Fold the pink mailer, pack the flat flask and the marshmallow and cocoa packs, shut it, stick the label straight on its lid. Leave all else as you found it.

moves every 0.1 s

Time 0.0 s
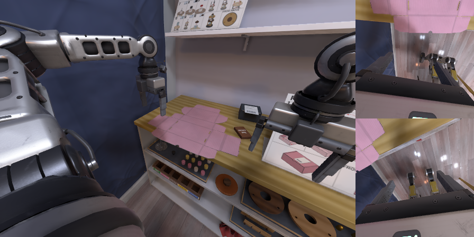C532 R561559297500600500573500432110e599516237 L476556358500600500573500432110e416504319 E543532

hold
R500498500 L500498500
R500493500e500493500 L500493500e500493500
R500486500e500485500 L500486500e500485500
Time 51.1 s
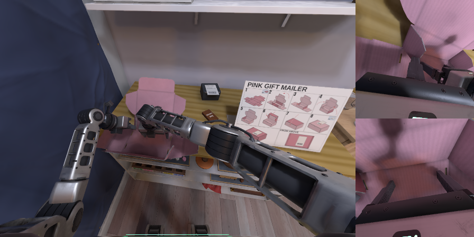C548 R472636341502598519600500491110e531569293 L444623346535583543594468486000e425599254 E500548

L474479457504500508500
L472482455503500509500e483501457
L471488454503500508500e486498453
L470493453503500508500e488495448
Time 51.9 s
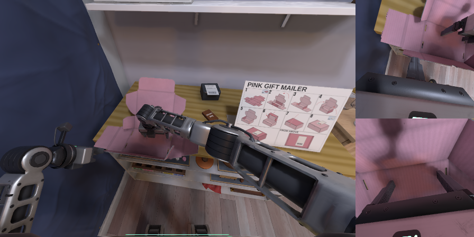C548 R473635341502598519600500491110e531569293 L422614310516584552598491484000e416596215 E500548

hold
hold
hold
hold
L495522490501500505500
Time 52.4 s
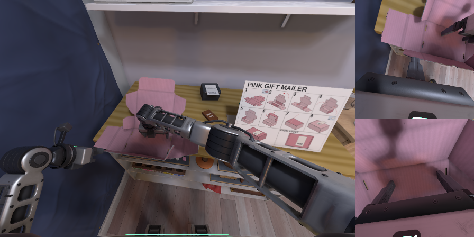C548 R472635341502598519600500491110e531569293 L422614310516584552598491484000e416595215 E500548

L492541482503500509500
L495546491503500506500
L500536509
L501517522
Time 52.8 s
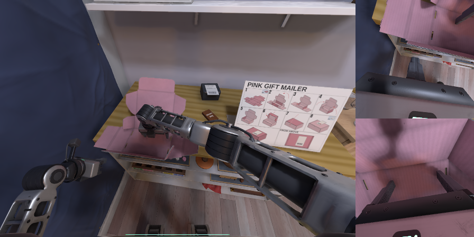C548 R472635341502598519600500491110e531569293 L420629306509583555599500484000e422594206 E500548

L500499528
L501489532
L504487534e498511538
L511489532
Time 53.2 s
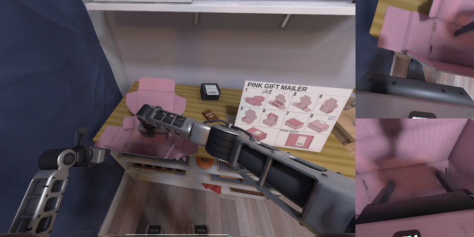C548 R473635341502598519600500491110e531569293 L421628319509583555599500484000e420598219 E500548

L518491527
L524494519
L528496512
L530499504500500500500
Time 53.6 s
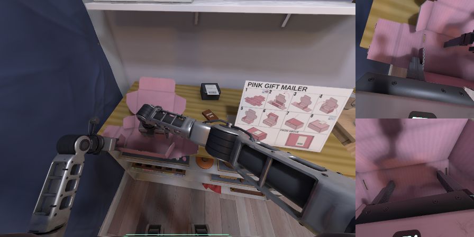C548 R473635341502598519600500490110e531569293 L430624327509583555599500484000e424601229 E500548

L529500497
L526503490
L519505488
L511504492
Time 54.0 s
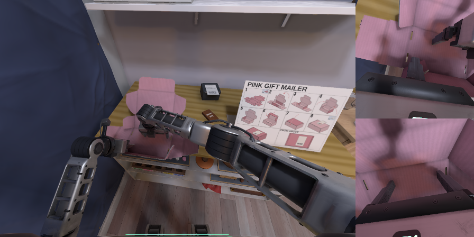C548 R473635341502598519600500491110e531569293 L441625324509583555599500484000e429602226 E500548

hold
hold
hold
hold
hold
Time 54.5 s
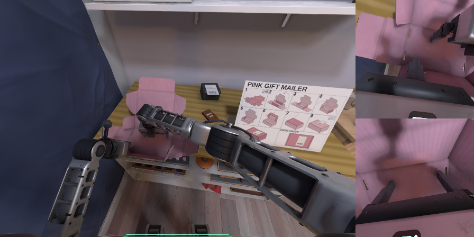C548 R473635341502598519600500491110e531569293 L442625323509583555599500484000e430602225 E500548

L499502501
hold
hold
hold
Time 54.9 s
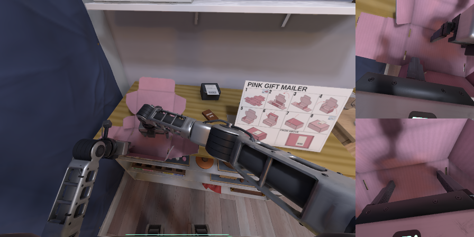C548 R473635341502598519600500491110e532569293 L442625323509583555599500484000e430602225 E500548

L475492511
L451485517501500500500
L441492503504500498500e474491492
L446509480507500497500e484488461
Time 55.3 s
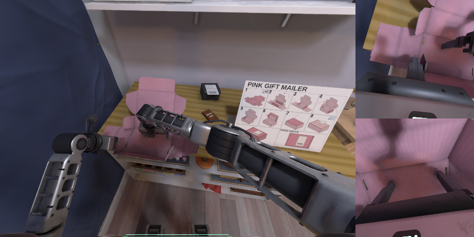C548 R473635341502598519600500491110e532569293 L426621326510581557599499484000e422600227 E500548

L461530466508500497500e499487443
L478545466508500497500
L493549481505499498500
L502543500502499500500
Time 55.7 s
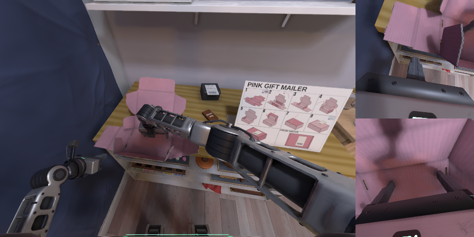C548 R473635341502598520600500491110e531569293 L415635314513575565599497484000e423596208 E500548

L507526522
L508508533
L505489526
L502477511499500499500
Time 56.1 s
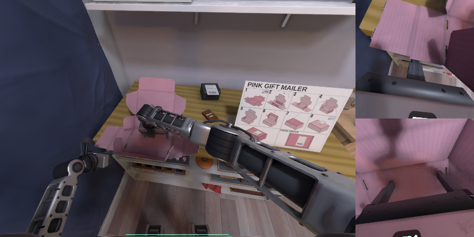C548 R473635341502598519600500491110e531569293 L418642323513574566599497484000e424599217 E500548

L502470503498500493500
L506467503497500487500e490499510
L512466503495500484500e492500513
R503514498499500500500 L519469501494501484500e494501514
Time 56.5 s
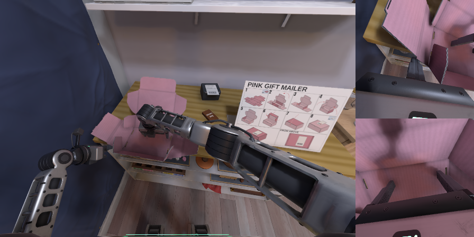C548 R473635341502598520599500490110e531569293 L421629324524575562597481485000e421599220 E500548

L527475500493502484500
L530483497492502485500
L509492488494501490500
L483499478
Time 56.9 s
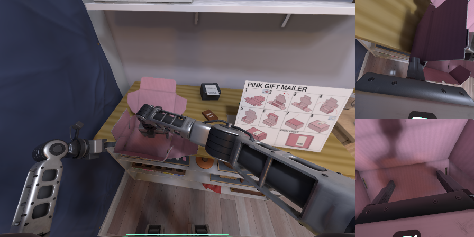C548 R472635341502598520600500490110e531569293 L429622321539575554591462486000e420599223 E500548

L472497469
L477489469500504501500
L491477481498519508500
L503468496497535516500e451481528
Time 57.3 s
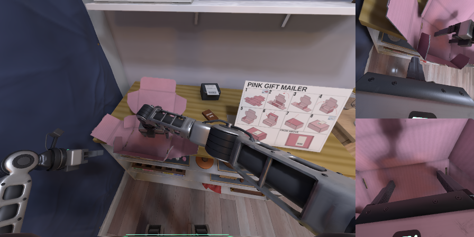C548 R472635342502598520600500490110e531569293 L420616310542576549591465476000e412594216 E500548

L511467512496543520500e445477555
L515471523495544520540e453473572
L514480531495540518540e468472577
L512489536496537517540e487475575
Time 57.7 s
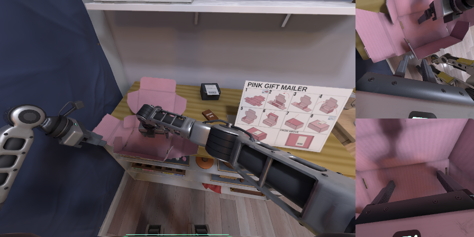C548 R473635341502598520600500490110e531569293 L425605316540589521571484431034e393583243 E500548

L512497539497537517540e503479573
L511503543497540518540e515480571
L509508544496542518530e524480567
L507510543496544519500
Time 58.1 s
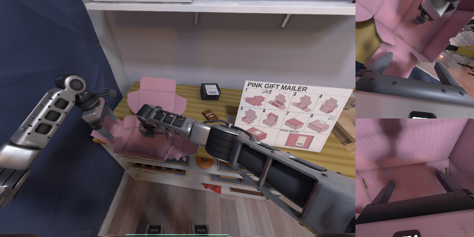C548 R473635341502598520600500490110e531569293 L430605334517598495518492402110e398575273 E500548

L505509535497538517500
L503505520499522510500
hold
hold
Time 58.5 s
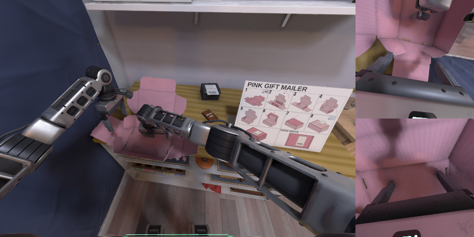C548 R472635341502598520600500490110e531569293 L431607343498599489484489402110e405569285 E500548

hold
hold
hold
L501502502
hold
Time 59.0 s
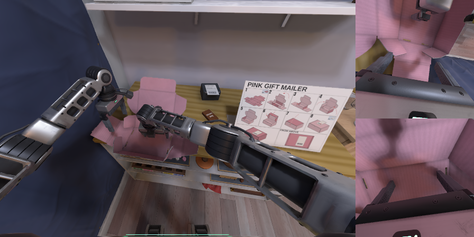C548 R473635341502598520600500490110e531569293 L432607343498599490484489402110e405569285 E500548

hold
hold
L497510508500502500500e500497502
L495520513500503500500e500494505
L496525511
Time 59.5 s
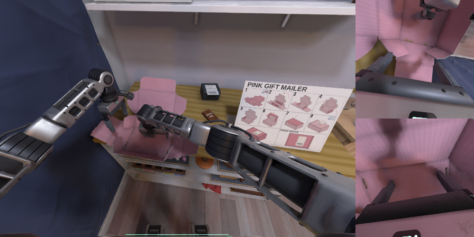C548 R473635341502598520600500490110e531569293 L431611346498599490482489402110e406568286 E500548

L498524505
L500516501
L501510497
L503507488
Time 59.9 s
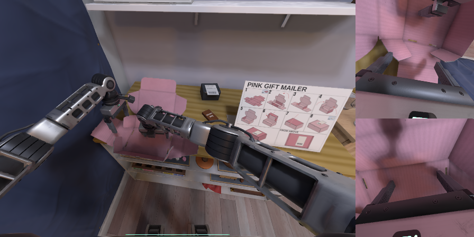C548 R473635342502598520600500490110e531569293 L430615348498600492483492402110e406569286 E500548

L505506479
L505507474
L504510476
L502512484498501499500
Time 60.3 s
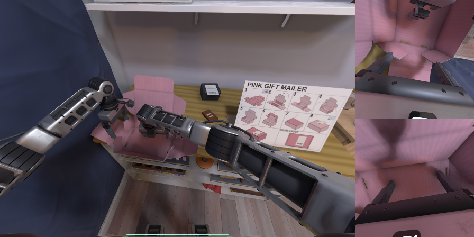C548 R473635342502598520600500490110e531569293 L432615340498600494483493402110e401571280 E500548

L502513493499501499500
L501513498500501499500
L501514498500501499500
L502514498
